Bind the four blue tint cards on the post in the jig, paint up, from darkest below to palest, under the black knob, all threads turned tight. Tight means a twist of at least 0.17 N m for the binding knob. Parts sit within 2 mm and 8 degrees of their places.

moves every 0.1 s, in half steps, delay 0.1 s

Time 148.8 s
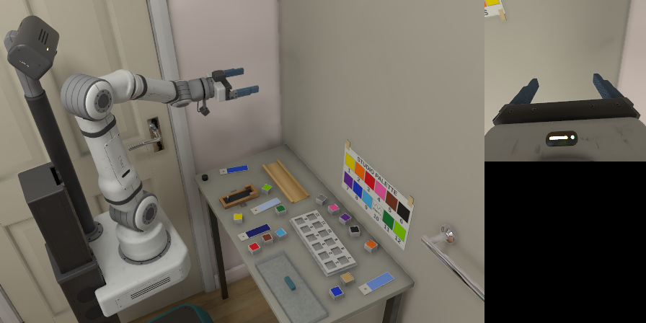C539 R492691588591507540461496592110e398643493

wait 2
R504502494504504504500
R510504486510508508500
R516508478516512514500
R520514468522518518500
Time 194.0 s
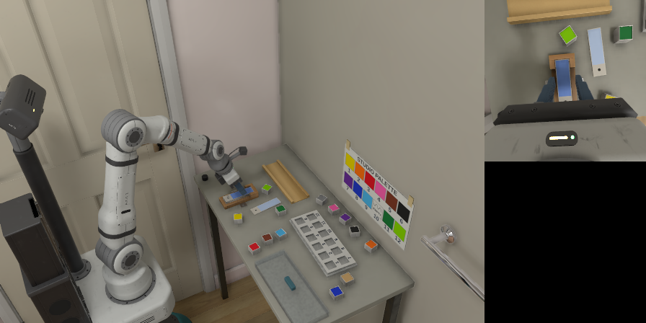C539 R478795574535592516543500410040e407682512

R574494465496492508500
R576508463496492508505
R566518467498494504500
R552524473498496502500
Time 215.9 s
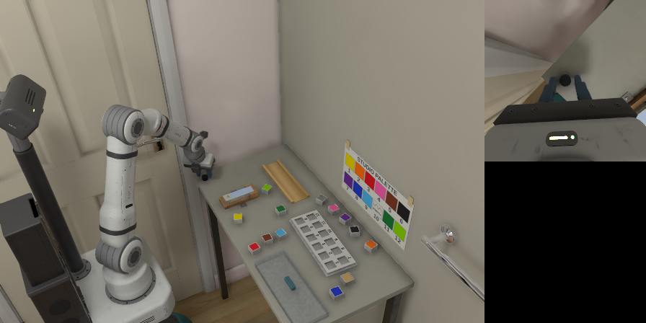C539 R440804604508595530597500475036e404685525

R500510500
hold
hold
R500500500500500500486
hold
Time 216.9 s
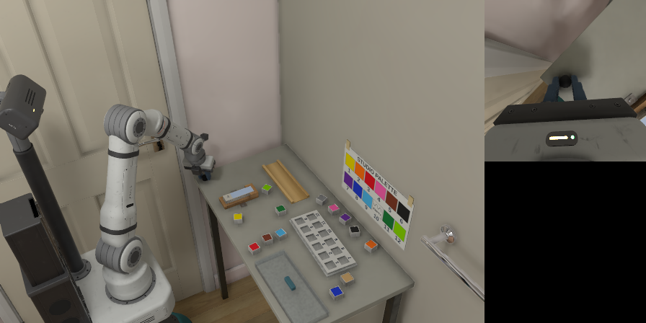C539 R440806604508595530597500475024e405686527

R500480498
R500466498500502500500
R504456496500504500500
R510456488500510500500
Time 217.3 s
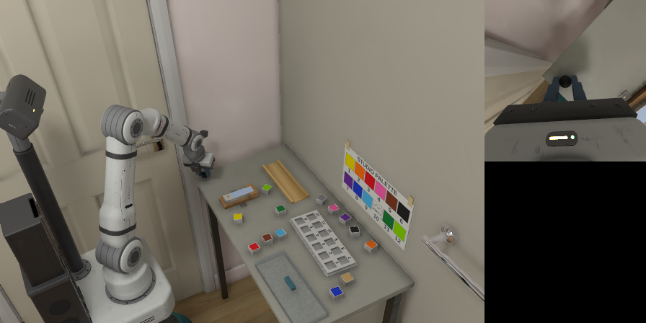C539 R440801604508595530596500474024e403684524

R518464478500516500500
R526478468500524500500
R534490460500530500500
R538496456500534500500
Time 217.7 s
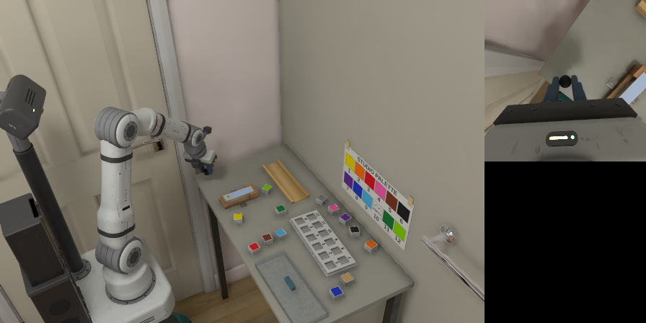C539 R445794599512595529592500460024e401682518

R538500454500536500500
R538500452500536500500
R538498452498534500500
R538498452498534500500
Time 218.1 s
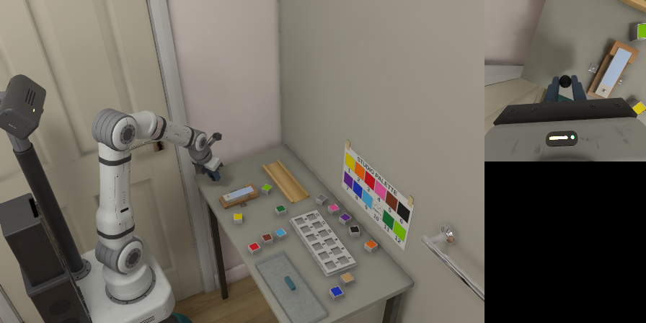C539 R453794589519595525578500438024e401681513

R538500454500536500500
R538500452500536500500
R536498452498534500500
R534498456498532500500
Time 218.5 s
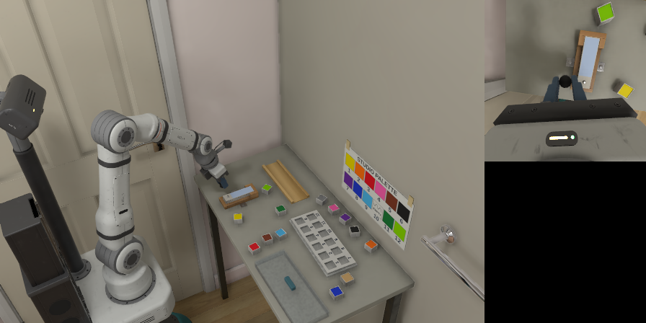C539 R461794578524595519560500420024e401680510

R530498464500528500500
R522500474500520500500
R514500482500512500500
R506500492500506500500
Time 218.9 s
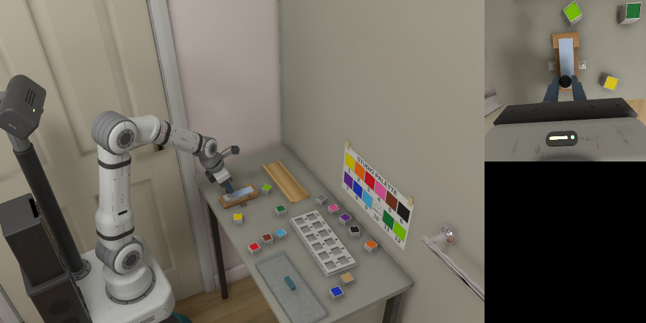C539 R467793571527595514544500410024e402680509

hold
hold
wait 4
R496502498
R494504498
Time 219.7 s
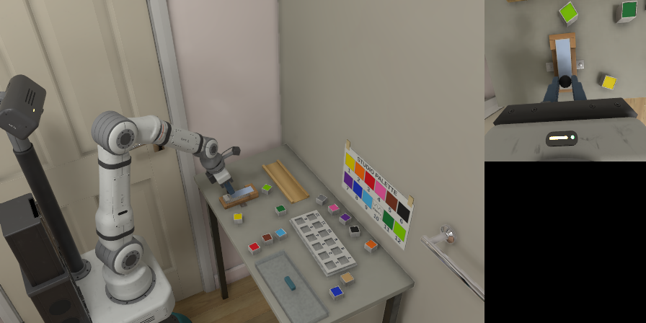C539 R467793571527595513543500410024e402680509

R492508496
R490512494
R490512496
R494510498
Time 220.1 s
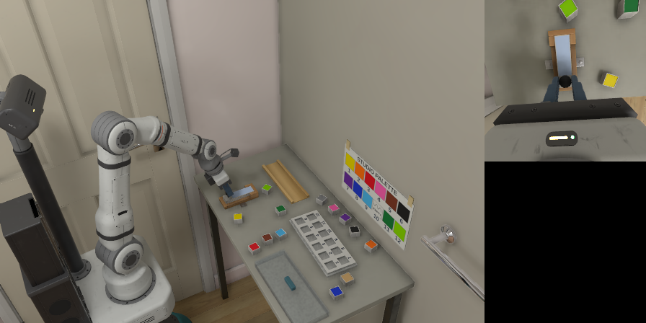C539 R466795570527595513543500410024e402680508

R498510498
R500508498
R500506500
hold
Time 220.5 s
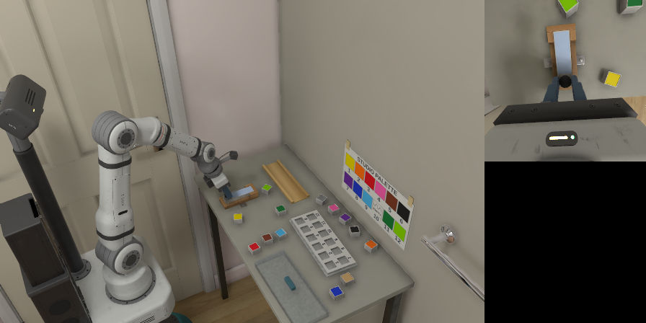C539 R465797570527595513543500410024e402680509

hold
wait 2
R500500500500500500511
hold
hold
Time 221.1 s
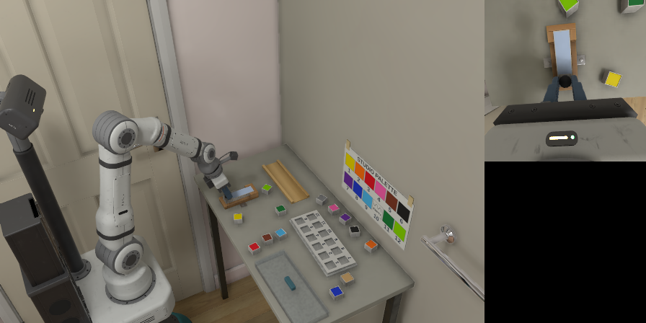C539 R465798570527595513543500410027e403680509

hold
hold
R500500498496510510500
R500502498492518522500
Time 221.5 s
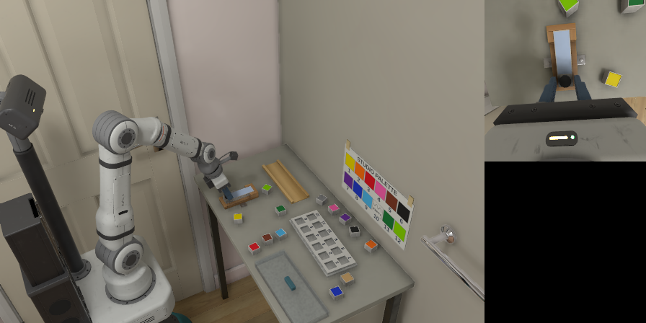C539 R465798570527596513542500409035e403680509

R500504500492522526500
R498504500492522526500
R496502500492522526500
R498502500492516526500
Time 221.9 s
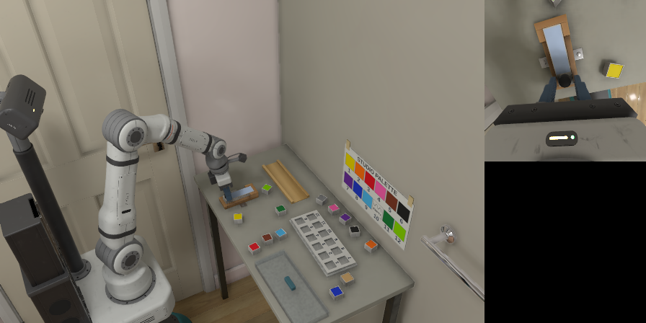C539 R465798569510599504527501404035e408682514

R498502500494486516500
R500500500496450506500
R498498500498418500500
R500500500500398498500
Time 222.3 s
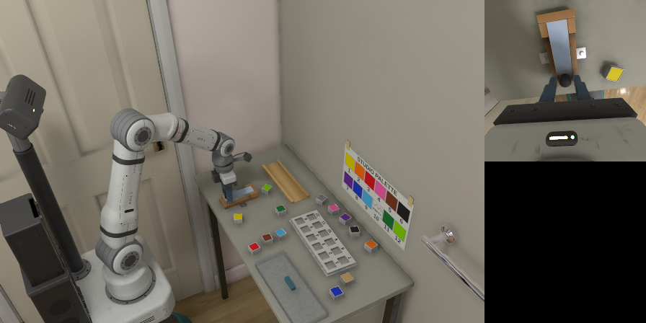C539 R464799569500600500545500411035e412684517

R500500500500390500500
R500500500500388500500
R500500500500386500500
R500498500500386500500
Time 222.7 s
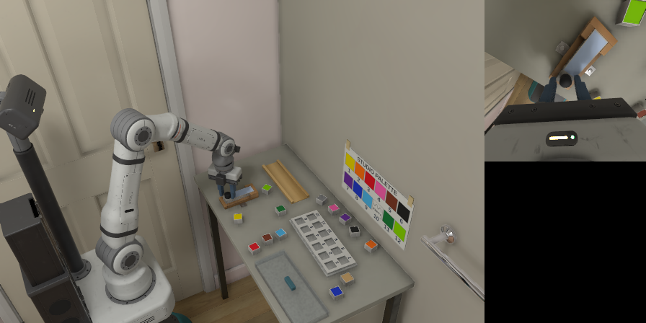C539 R464799570500600500596500471035e412684517

R500498500500386500500
R500500500500388498500
R500500498500388498500
R500500500500388500500
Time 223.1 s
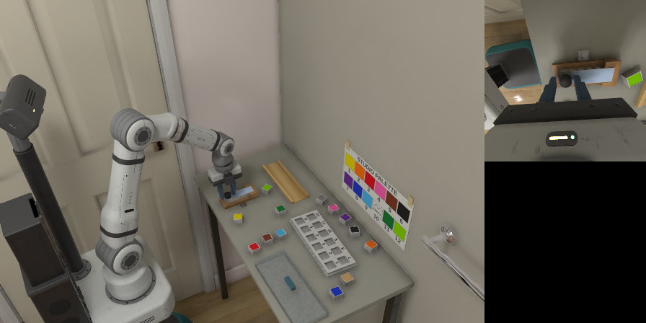C539 R464799569500600500585500552035e412684517

R500500500500386500500
R500500500500386500500
R500498500500388500500
R500500500500392500500
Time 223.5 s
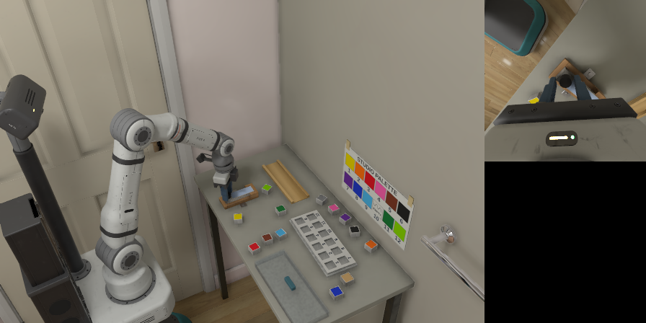C539 R464799569500600500519500598035e412684517

R500500500500406500500
R500500500500428500500
R500500500500460500500
hold
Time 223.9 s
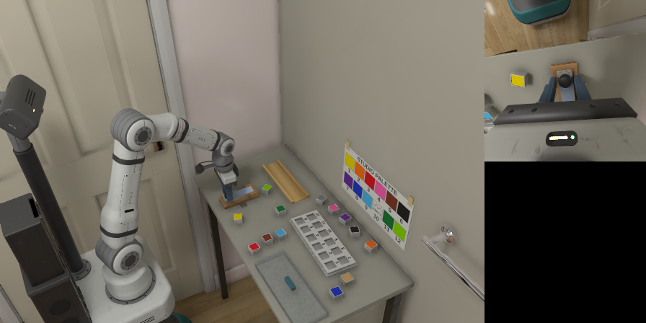C539 R464799569500600500458500591035e412684517

hold
hold
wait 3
R500498500500500500494
R502498502500500500486
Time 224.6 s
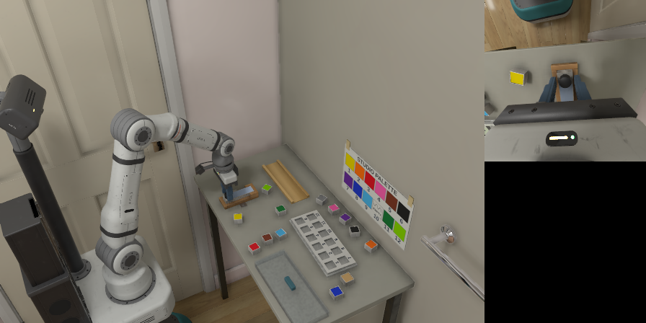C539 R464799569500600500456500590035e412684517

hold
hold
hold
R500500500500506500500
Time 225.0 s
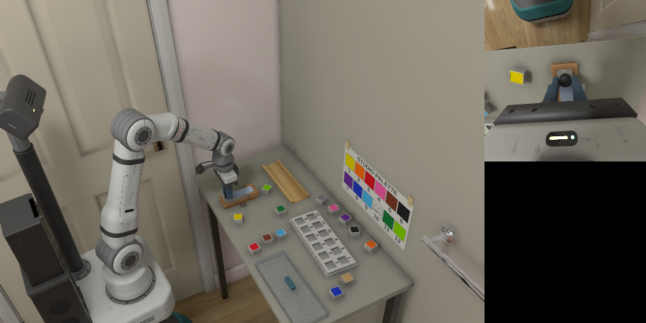C539 R465799570500600500456500590024e412684517

R500500500500534500496
R500500500500566500500
R500500500500592500500
R500500500500606500500
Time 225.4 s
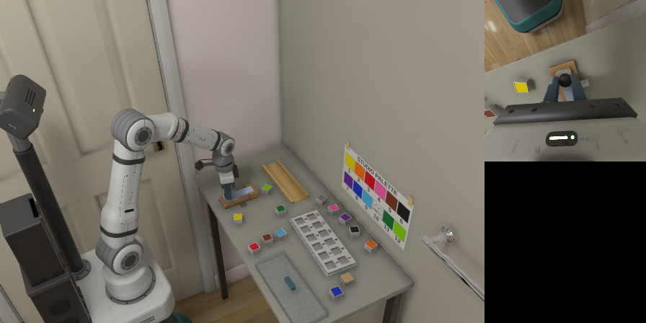C539 R465799570500600500488500599024e412684517

R498500500500612500500
R498500500500612500500
R500500500500612500500
R500500500502614502500
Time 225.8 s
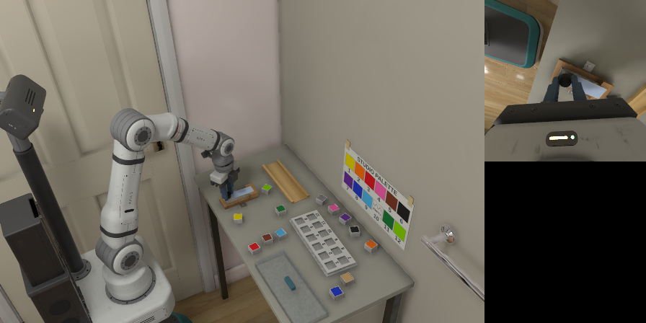C539 R465799570500600500565500576024e412684517

R500500500502614502500
R500500500500612500500
R498500502500612500500
R500500502500614502500
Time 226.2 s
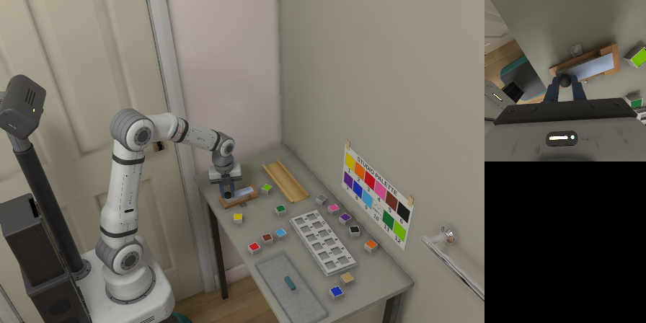C539 R465799569500600500600500503024e412684517

R500500500500614502500
R500500500500612502500
R500500500502612500500
R500500500500614500500
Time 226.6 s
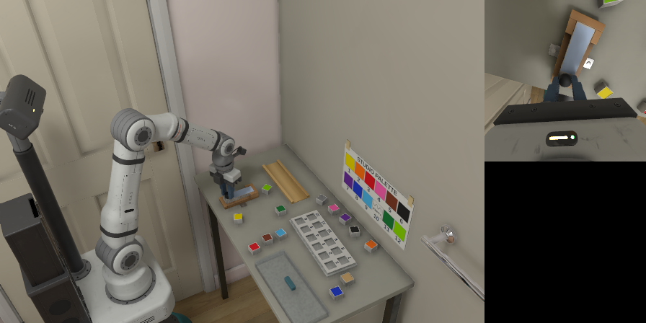C539 R464799569500600500570500428024e412684517

R500500502500614500500
R500502502500612500500
R500500500502612500500
R500500500502612500500
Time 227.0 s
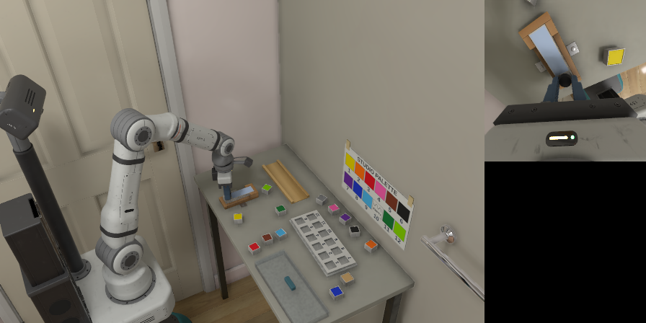C539 R464799570500600500494500400024e412684517

R500500500500614500500
R500500500500614500500
R500500500500612500500
R500500500502612500500
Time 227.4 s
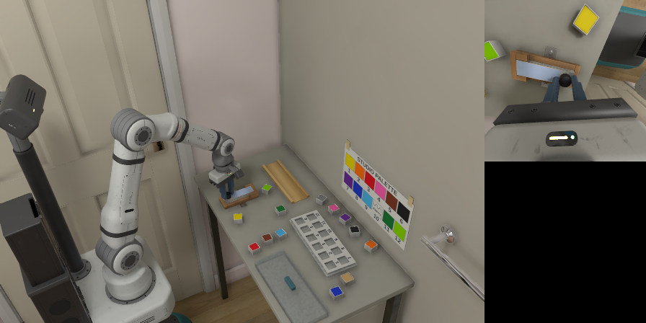C539 R464799570500600500422500438024e412684517

R500502500500614500500
R500502500500612500500
R500500500500600500500
R500500500500584500500
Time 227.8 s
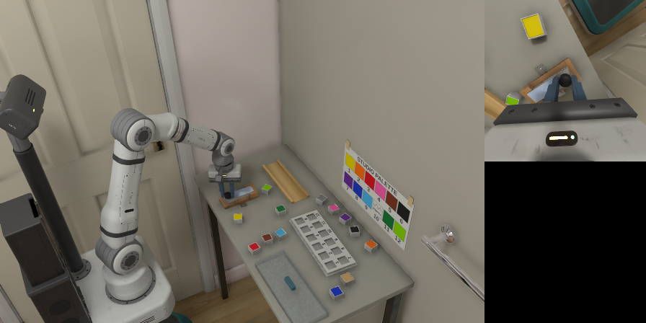C539 R464799570500600500401500515024e412684517

R500500500500550500500
R500500500500518500500
hold
hold
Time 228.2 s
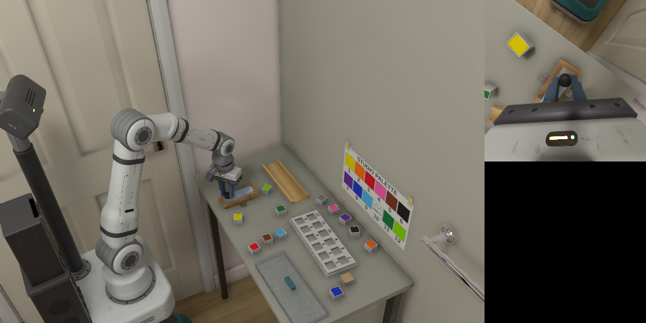C539 R464799570500600500410500544024e412684517

R500500500500500500510
R500500500500500500507
hold
hold
R500500500500494500500
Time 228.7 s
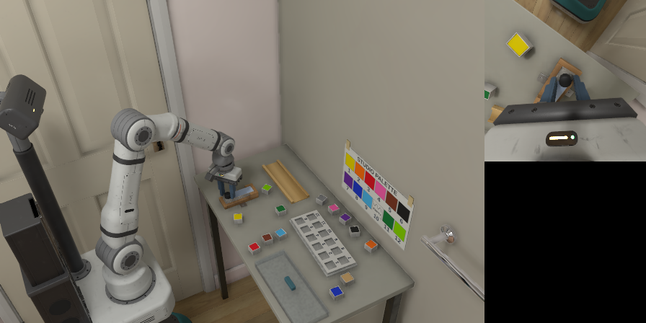C539 R464799570500600500410500544031e412684517

R500500500500466500500
R500500500500432500500
R500500500500406500500
R500500500500394500500
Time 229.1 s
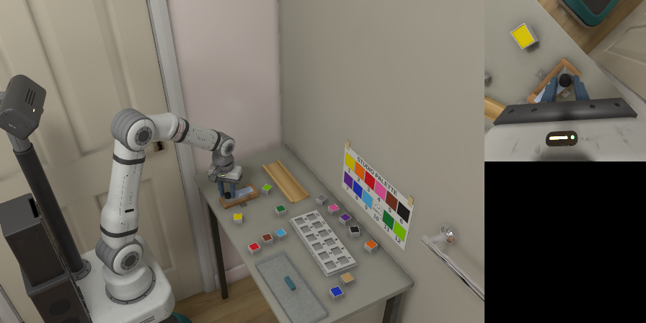C539 R465799570500600500402500520031e412684517

R500500500500390500500
R500498500500388500500
R500498500500386500500
R500500500500386500500
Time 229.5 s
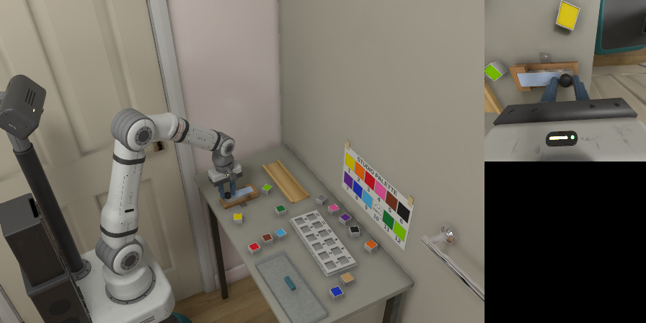C539 R465799570500600500417500444031e412684517

R500500500500388500500
R500500500500388500500
R500500498500388500500
R500500498500386500500
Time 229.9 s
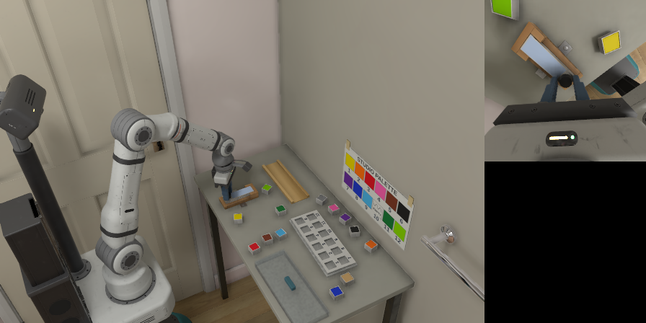C539 R465799570500600500486500401031e412684517

R500498500500386500500
R500498500500388500500
R500500500500388500500
R500500500500386500500
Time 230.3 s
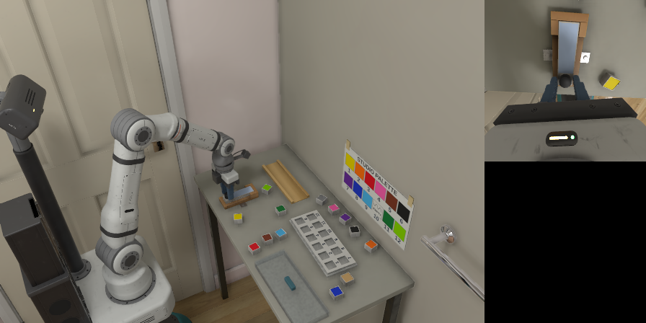C539 R465799570500600500564500423031e412684517

R500500500500386500500
R500500500500388498500
R500500500500388498500
R498500500500388500500
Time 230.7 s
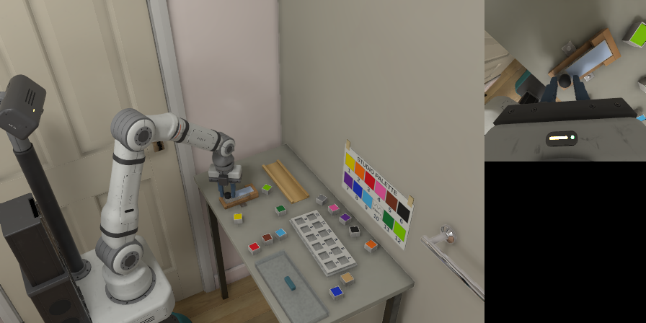C539 R465799570500600500600500496031e412684517

R500500500500386500500
R500500500500386500500
R500498500500388498500
R500498500500388498500
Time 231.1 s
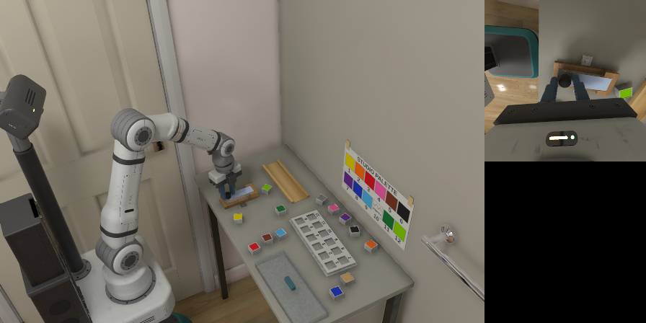C539 R465799570500600500570500572031e412684517

R500500500500388500500
R500500500500388500500
R500500500500398500500
R500498500500416498500
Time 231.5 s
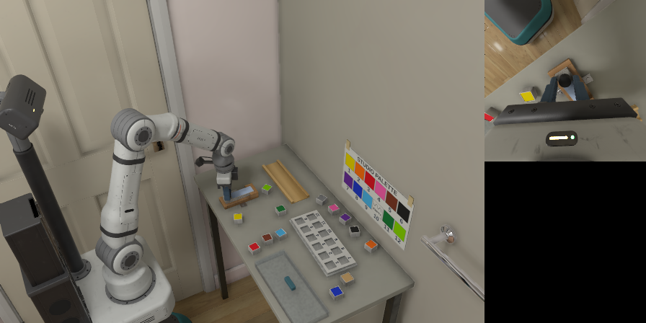C539 R465799570500600500495500600031e412684517

R500500500500450500500
R500500500500482500500
hold
R500500500500500500490
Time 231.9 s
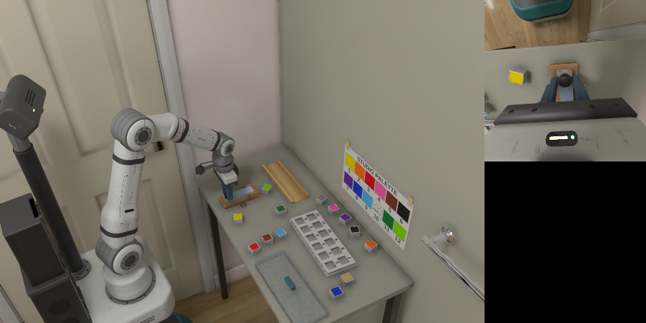C539 R465799570500600500456500590031e412684517

hold
hold
hold
R498498500500506500500
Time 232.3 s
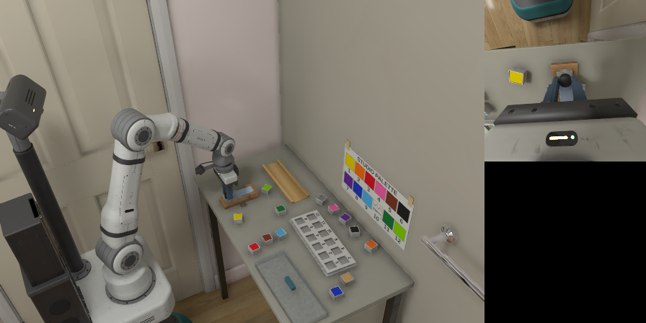C539 R465799570500600500456500590024e412684517

R500498500500534500500
R500500500500568500496
R500500500500592500500
R500500500500606500500
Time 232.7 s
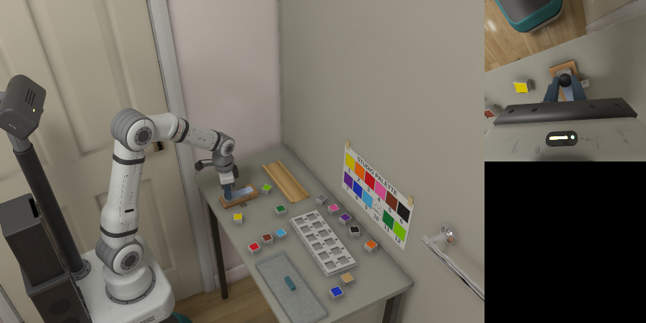C539 R465799570500600500488500599024e412684517

R500500500500612500500
R500500500500612500500
R498500500500612500500
R498500500500614500500
